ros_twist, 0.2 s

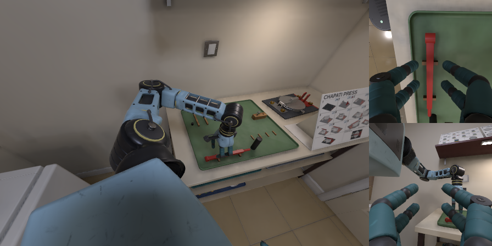R 244 -41 970, -7 86 51, 100 5 6, 36, tips 19 -26 131, 19 26 131, -19 26 131, -19 -27 131. L 377 278 905, 0 0 -100, 23 97 0, 36, tips 19 26 131, 19 -26 131, -19 -26 131, -19 26 131. Base. Head 63 46. Camera 89 72 1412, 31 62 -72, 89 -45 0

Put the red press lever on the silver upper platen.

right_twist: {linear: {x: 0.000, y: 0.000, z: 0.000}, angular: {x: 0.00, y: 0.00, z: 0.00}}
right_gripper: {position: 0.037}
right_thumb: {thumb_x: 0.000, thumb_y: 0.000, thumb_z: 0.000}
right_index: {index_x: 0.000, index_y: 0.000, index_z: 0.000}
right_middle: {middle_x: 0.000, middle_y: 0.000, middle_z: 0.000}
right_ring: {ring_x: 0.000, ring_y: 0.000, ring_z: 0.000}
left_twist: {linear: {x: 0.001, y: -0.002, z: -0.128}, angular: {x: 0.00, y: 0.00, z: 0.00}}
left_gripper: {position: 0.037}
left_thumb: {thumb_x: 0.000, thumb_y: 0.000, thumb_z: 0.000}
left_index: {index_x: 0.000, index_y: 0.000, index_z: 0.000}
left_middle: {middle_x: 0.000, middle_y: 0.000, middle_z: 0.000}
left_ring: {ring_x: 0.000, ring_y: 0.000, ring_z: 0.000}
cmd_vel: {linear: {x: 0.000, y: 0.000}, angular: {z: 0.00}}
head: {pan: 0.00, tilt: 0.00}
